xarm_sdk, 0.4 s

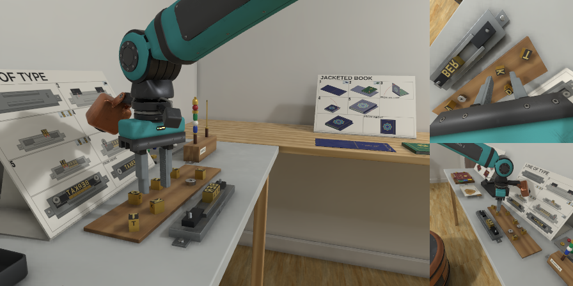R 638 -177 64, 0 0 -100, 38 93 0, 36. Camera 330 274 262, 38 -90 -22, -92 -39 1
arm.set_servo_cartesian([638.1, -177.4, 64.2, -179.9, 0.1, 157.9])
arm.set_gripper_position(279)

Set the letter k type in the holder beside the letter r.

arm.set_servo_cartesian([637.5, -178.3, 36.6, -179.9, 0.1, 157.9])
